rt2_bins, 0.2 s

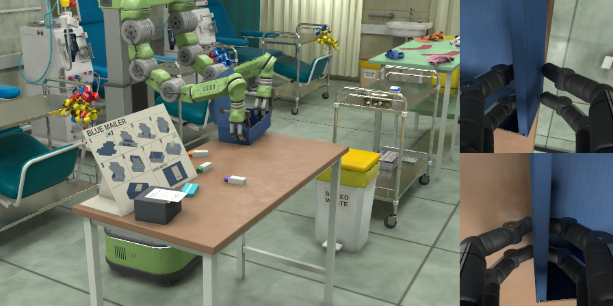R 560 -156 31, 2 19 -98, 1 98 19, 3, tips 18 -8 143, 18 11 141, -18 10 142, -18 -9 143. L 567 76 71, 0 -14 -99, 3 99 -14, 12, tips 18 12 144, 18 -16 144, -18 -15 144, -18 12 143. Base. Camera 1571 -2398 794, -41 86 -32, 90 43 0

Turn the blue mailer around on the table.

0 128 128 128 128 128 128 255 128 128 128 128 128 128 128 128 128 128 128 128 128 134 143 130 127 128 234 128 128 128 128 128 128 128 127 127 128 128 128 128 128 128
